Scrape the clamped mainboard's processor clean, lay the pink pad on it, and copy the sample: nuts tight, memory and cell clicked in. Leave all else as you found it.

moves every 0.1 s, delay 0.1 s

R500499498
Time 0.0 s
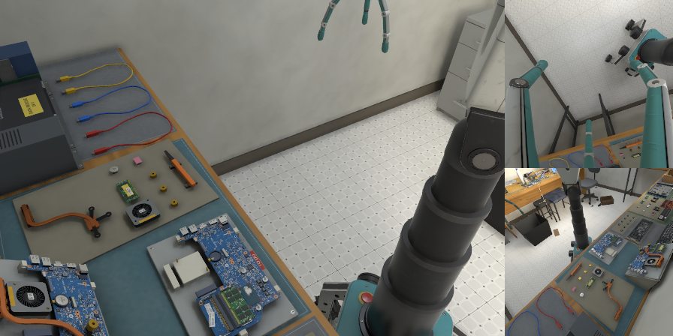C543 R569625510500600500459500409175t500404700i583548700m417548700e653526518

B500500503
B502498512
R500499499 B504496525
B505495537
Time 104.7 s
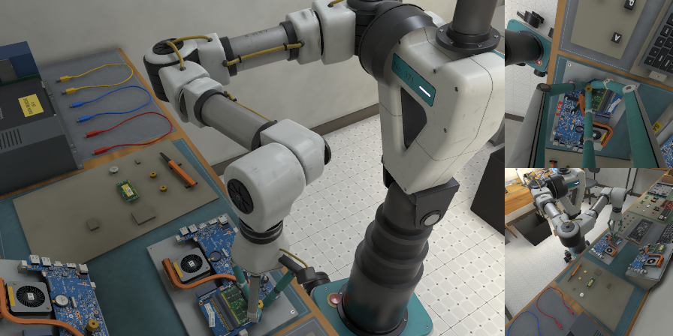C543 R502666339500600500402500480010t500488698i509506699m489505699e465601422

R501499500500575500500e501506501
R501499500500554500500i486495494
R501498500500530500500
hold
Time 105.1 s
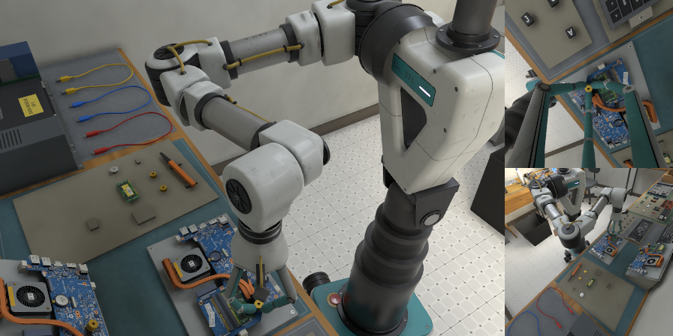C543 R502666339500600500415500553010t500488698i509506699m489505699e465604422

hold
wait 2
Rt500504499i493498498m507496498
R502499500500495500500t500499500i499500500m500500501
R502499500500474500500i501500500m499500500
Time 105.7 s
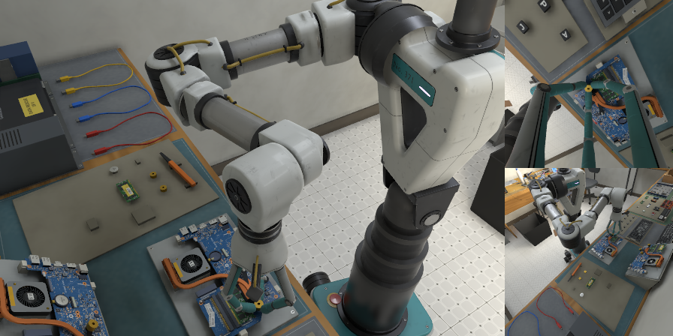C543 R502666339500600500418500558011t500488698i509505699m489505699e465604422

R502499500500450500500t500498500i501501500m499501500
R501499500500433500500i501501499m499501499
R501499499500425500500
R501499499500423500500t500501500
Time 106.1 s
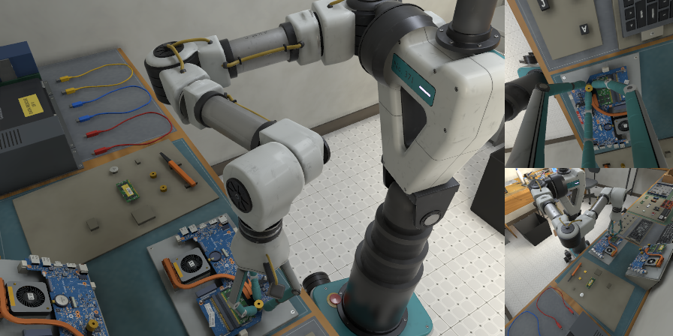C543 R502666339500600500402500518015t500486698i511507699m487507699e465602422

R501499499500422501500i500499500
R501499499500421501500
R501499499500421500500
R501499499501421500500e498490501
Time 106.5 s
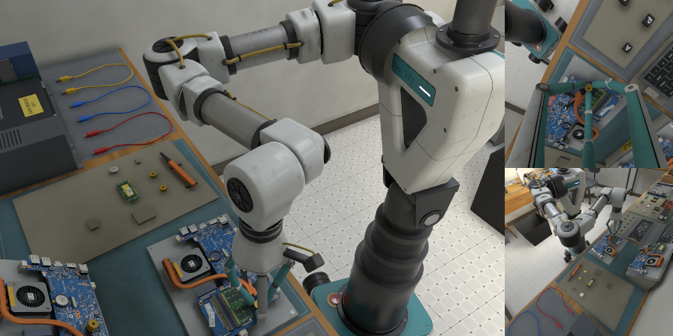C543 R502666339500600500424500435015t500486698i512507699m487507699e465600422

R500500500501421500500
R501499500500421500500
R501499499500421500500t500501499
R501499499500422500500
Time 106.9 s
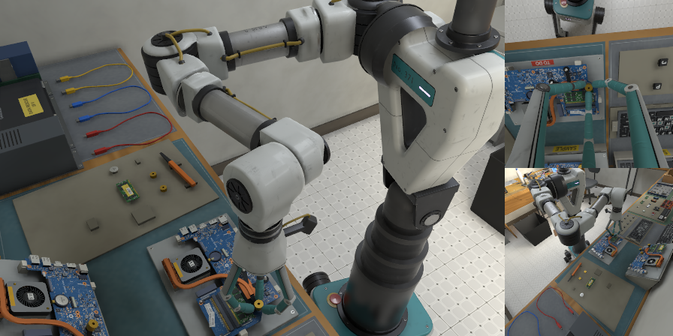C543 R502666339500600500503500400015t500486699i512507699m487507699e464597422

R501499499500422500500
R501499499500421500500
R501499499500421501500e499491501
R501499499500421501500
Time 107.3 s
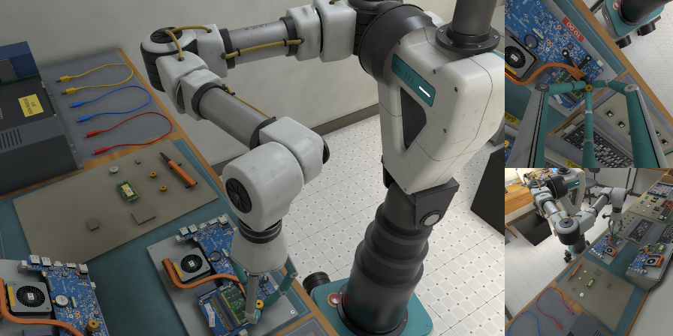C543 R502666339500600500572500431015t500487698i512507699m487507699e464596422

R501500500500421501500
R501500500501421500500i499499500
R501499500501422500500
R501499499500422500500
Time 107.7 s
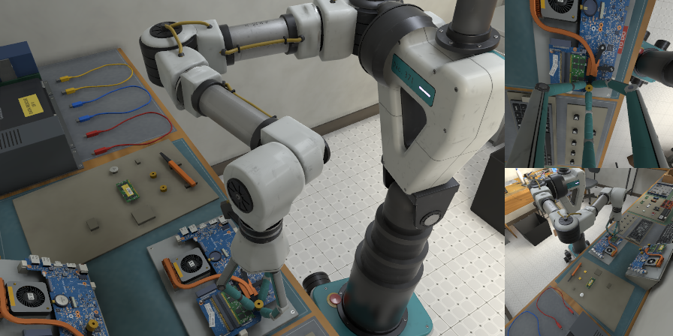C543 R502666339500600500599500513015t500487698i512507699m487507699e464593422

R502499499500421500500
R501499499500421500500
R501499499500421500500e500494501
R502499499500421500500
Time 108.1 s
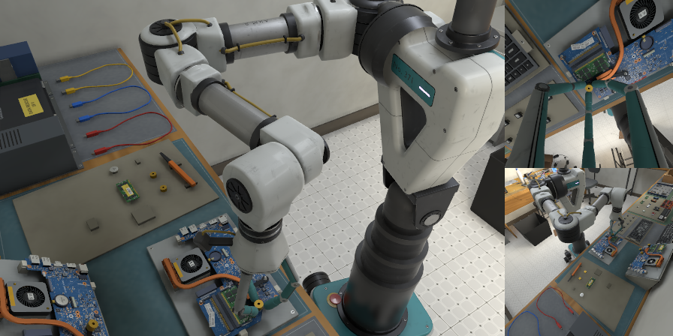C543 R502666339500600500552500585015t500487698i512507699m487507699e464592422

R501499500501425500500
R500499502505446501500
R499498504509474503500
R500498504511511504500
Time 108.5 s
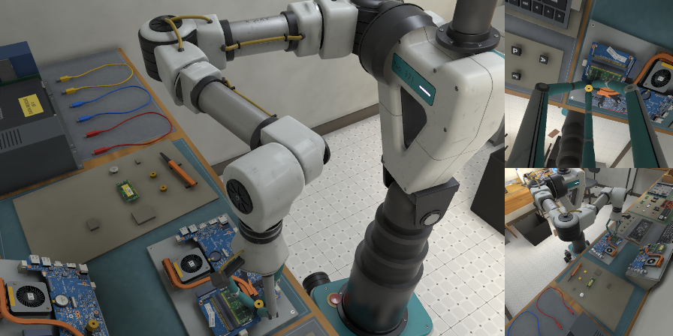C543 R502666339499600501463499593015t500486698i511507699m487507699e464590421

R501498504510541503500t500502500
R501499503507561502500t500504500e502497492
R501499503504569501500t500506499
R502499503502572500500t500508498
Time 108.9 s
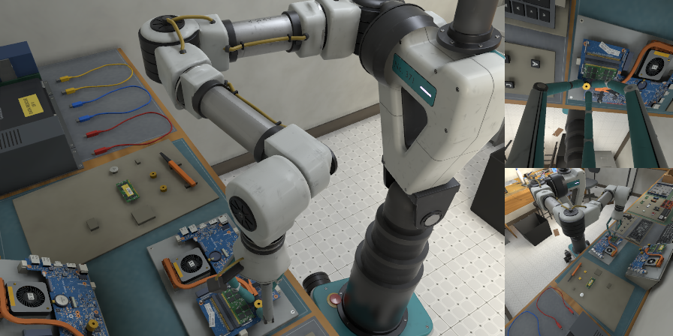C543 R502665341499599512489488599018t500481699i511506699m487507699e466587416

R503499503501573500500t500509498e496502515
R505500503500573500500t500510497
R506500503500573500500t500511497
R507500502500573499500t500512497e495502522
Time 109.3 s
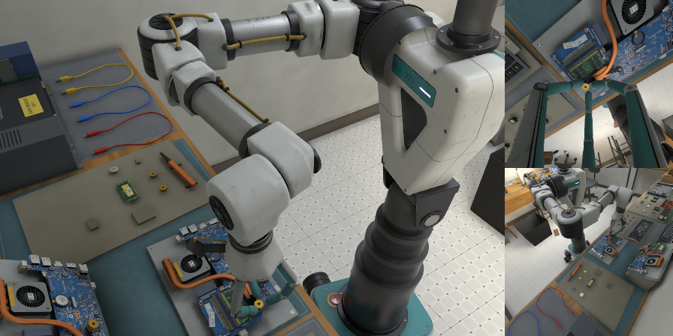C543 R503665341508599510564487576018t500481700i511506699m487507699e465588419

R508500500500574499500t500513496
R508500498500574499500t500514496
R508499496500573499500t500515495
R508499494500573499500t500515495
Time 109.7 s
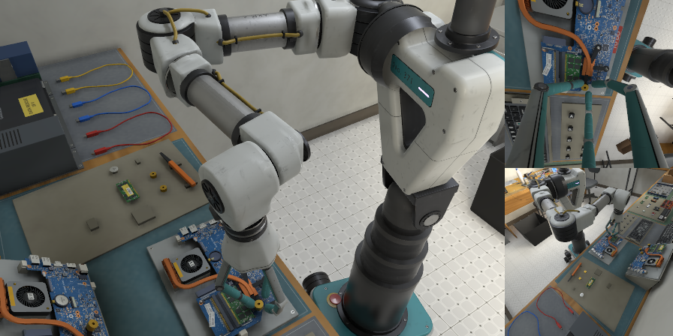C543 R504665340513599500599487505018t500482699i511506699m487507699e463588426

R507499492500573499500t500515495e499501508
R505499491499573499500t500516495e499501506
R503499490499573499500t500516495e500501502
R501499490498573499500t500517495
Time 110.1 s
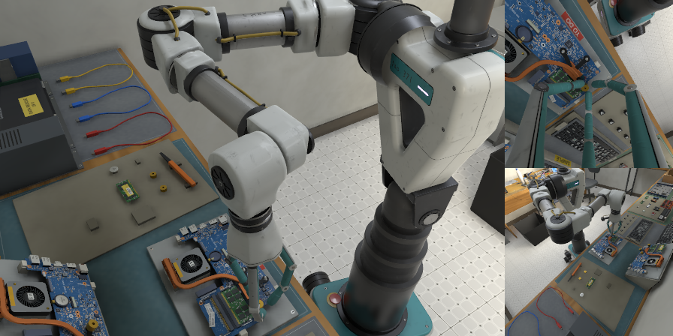C543 R504666339509599492578488439017t500483699i511506699m487507699e463588429

R499499490498573499500t500517494
R498499490498573500500t500518494
R497498491499569500500t500519494
R498498491498550500500t500520493
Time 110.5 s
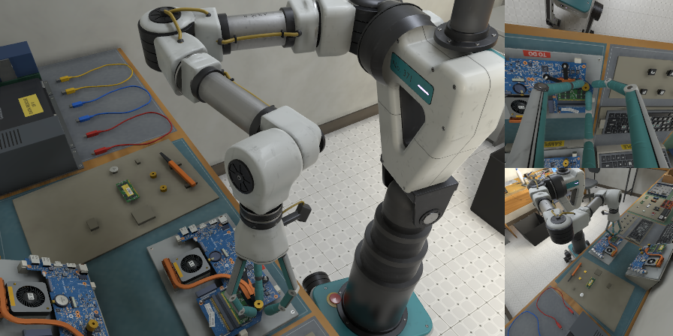C543 R503666338499599487499487401017t500483699i511506699m487507699e463589428

R499498491498529500500t500521493
R499498492t500522493
Rt500523492
hold
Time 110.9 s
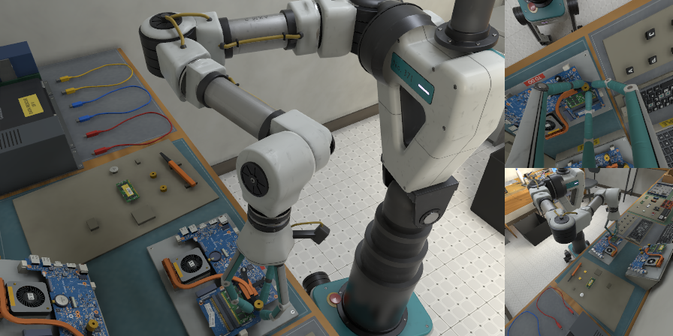C543 R502666337494599489458487410017t500483699i511506699m487507699e463591425

hold
R497498493499523501500e500499498
R495498494499546501500e501501493
R494498495498564501500e502502490
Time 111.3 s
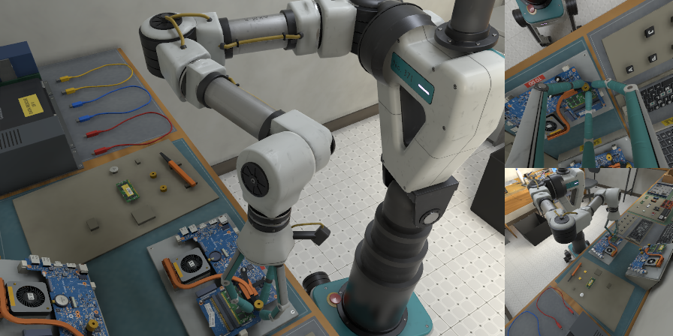C543 R502666337494599489453487413017t500483699i511506699m487507699e463591424

R493498495498570501500t500523492
R493498497498573502500
R493498497499570502500
R492499499499551502500
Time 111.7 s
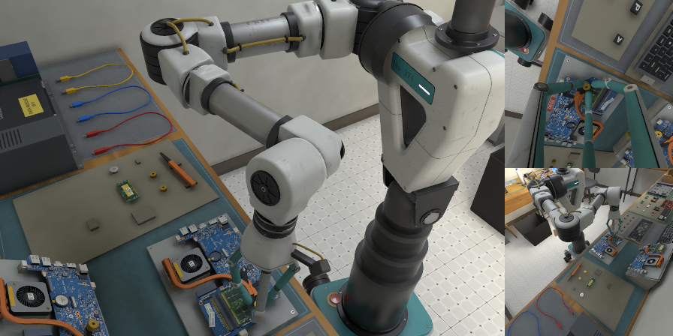C543 R501666338488599496407487466017t500483699i511506699m487507699e465592419

R492498500499530502500t500522492
hold
R494499504500505501500
hold
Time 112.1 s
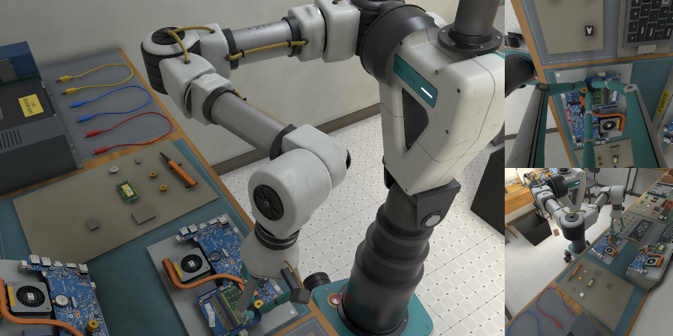C543 R500665337487599501401486509015t500487698i511506699m487507699e465593417

R494499504
R494499505500511501500t500519493
R494499507500530501500
R494499508501542501500e501501497
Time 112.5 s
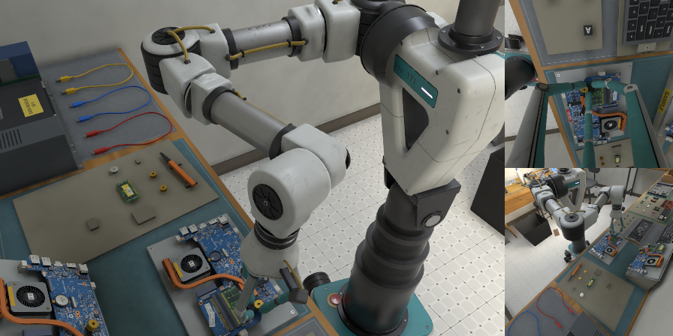C543 R500665337487599501402487512015t500487698i511506699m487507699e465594417

R494499508501543501500
R493499508501533501500
R494499507500520501500
R494499508t500518494
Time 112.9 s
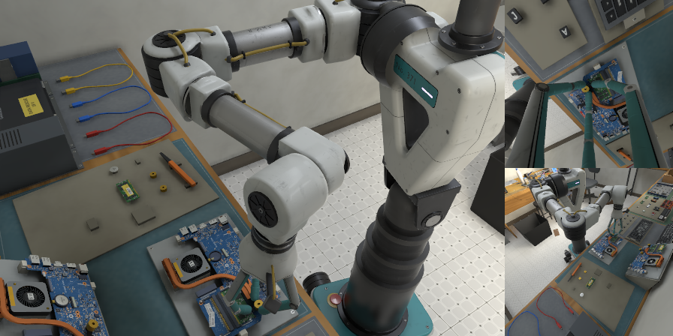C543 R500665338489599507415487552015t500487698i511506699m487507699e466594415

R497500509501504501500
hold
R497501508t500515495
hold
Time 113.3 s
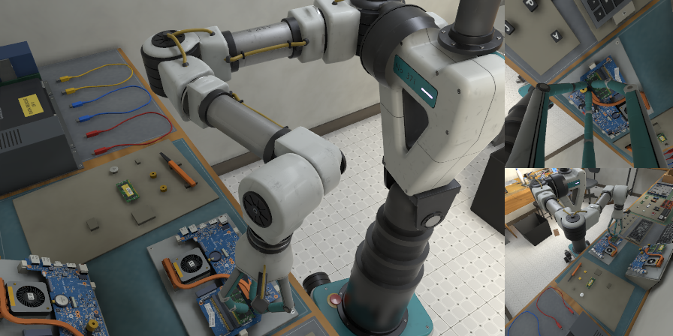C543 R499665338489599507420487558014t500489697i511506699m487507699e466594416

hold
R497501503t500515496
R498501499500500500500
R504498501497500494500t500514496
R511493503492496489500t500496501i502501500m499500500
R512492504493477489500t500485505i503502500m499501500
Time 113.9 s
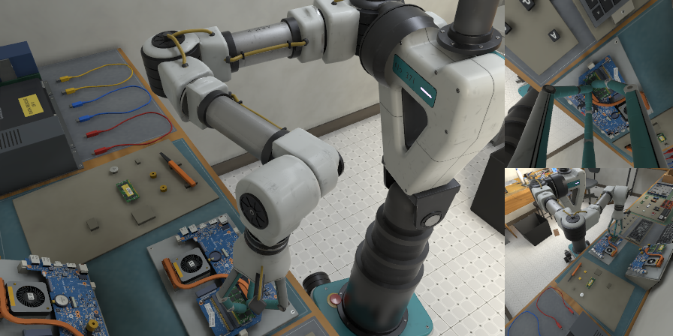C543 R499665338490599507420488558008t500503693i511506699m487507699e466595416

R508495503496455493500t500483505
R504498501499438497500
R502499499501430499500t500495501
R501499499501427500500t500498501m500500501
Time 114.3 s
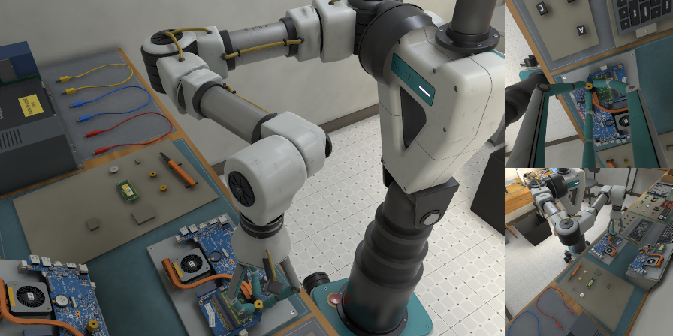C543 R502664339499600500405499532018t500487698i514508699m486508699e464597422

R501499499501427500500e499493501
R501499499500427500500
R501499499500426500500
R501500500500426500500
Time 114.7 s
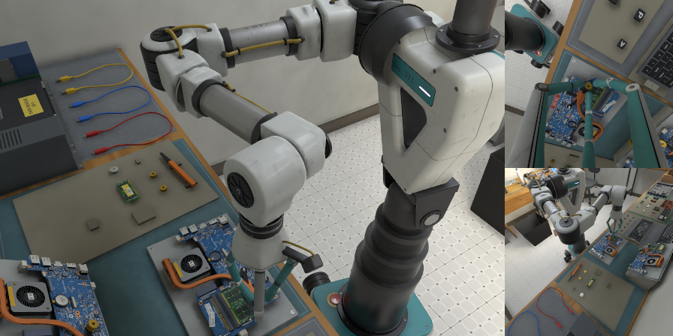C543 R502663339500600500417500444020t500483700i514508699m486508700e464595422

R501500500501426500500
R501499500501426500500
R501499499501426500500
R501499499500426500500e499494502
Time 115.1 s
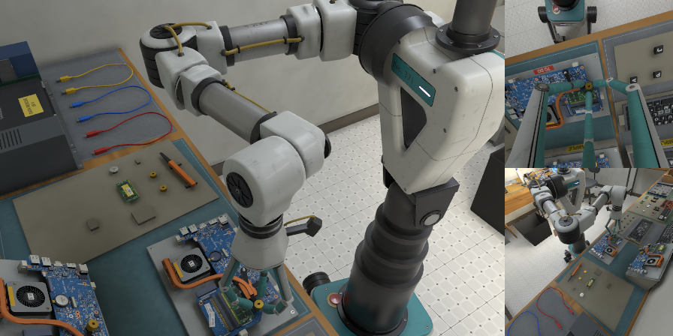C543 R502664339500600500486500401020t500483700i514508699m486508700e464594422

R501500499500430500500
R501503499500450500500
R502507499499472500500
R503506498496489497500
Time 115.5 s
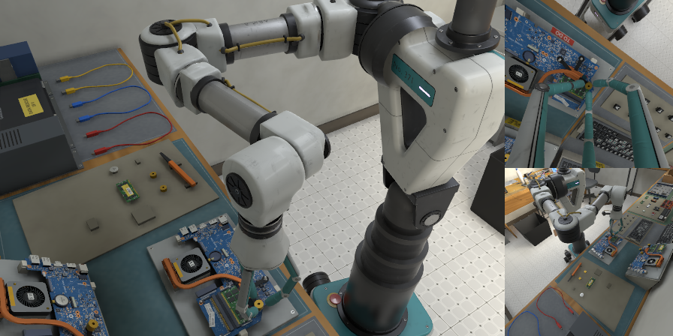C543 R502664339500600500559500419020t500483700i514508699m486508700e464592422

R504503496493499495500
R504500496491512494500
R504499496492525494500
R504499496494535496500
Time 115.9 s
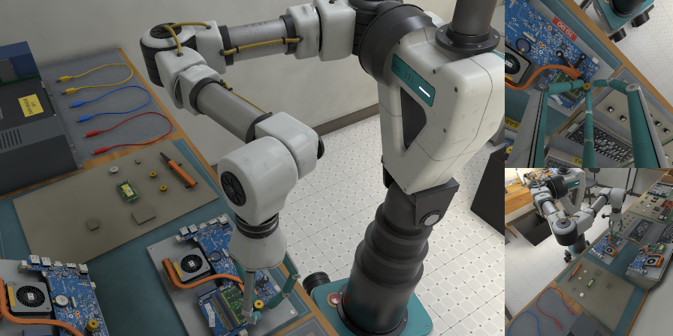C543 R503666338504600494563493423021t500482700i514508699m486508700e463596426

R504499495496539498500
R504500495498541499500t500505499
R504500495499539499500t500507498
R502500495500529500500t500508498
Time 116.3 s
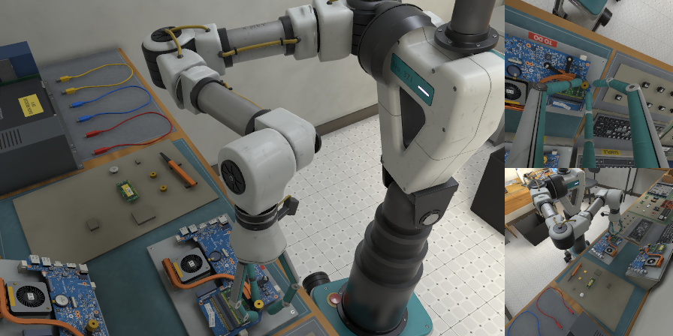C543 R503665337503599487527486405024t500478701i514508699m486508700e463599429

R502500495500516500500t500510498
R503500496
Rt500512497
Rt500513497
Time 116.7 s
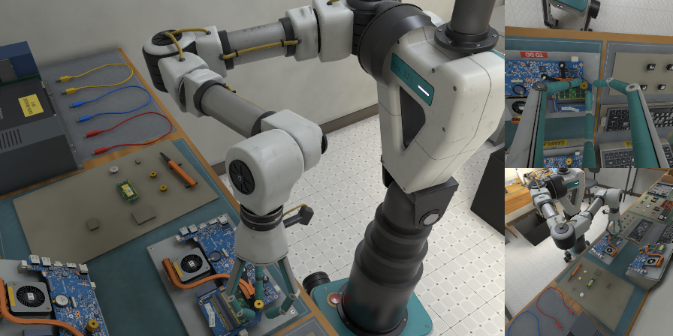C543 R502665336500599487504487401024t500477701i514508699m486508700e464600428

Rt500514496
R503500496499507500500t500515496
R502500495499518500500t500516496
R501500495499529500500t500516496
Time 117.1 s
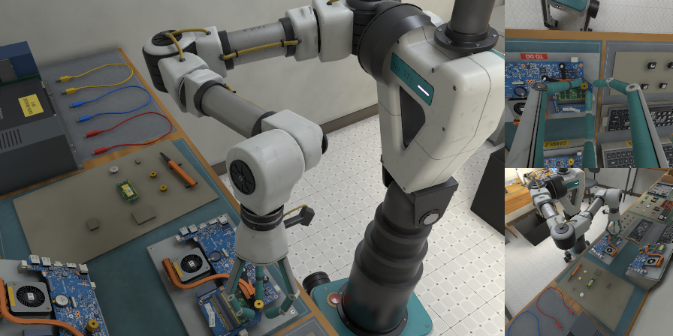C543 R502665337499599487499487401023t500479700i514508699m486508700e464600428

R500500494499536500500t500517496
R500499494499539500500
R500499494499539500500t500518495e501503495
R498499494499539500500t500519495
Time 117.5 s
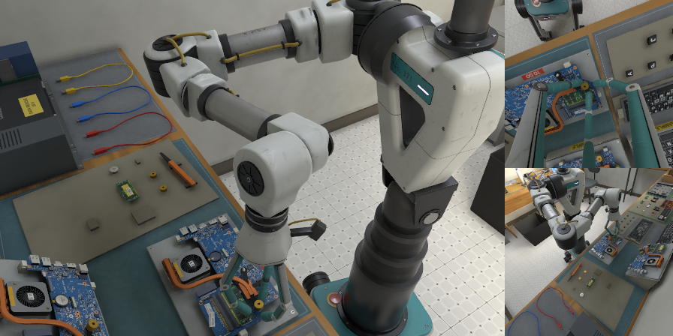C543 R502666337495599488462487408023t500480700i514508699m486508700e464601426

R495498496499540501500
R495498497499540501500t500519495
R496498496499540501500t500519494
R495498497499540501500t500520494
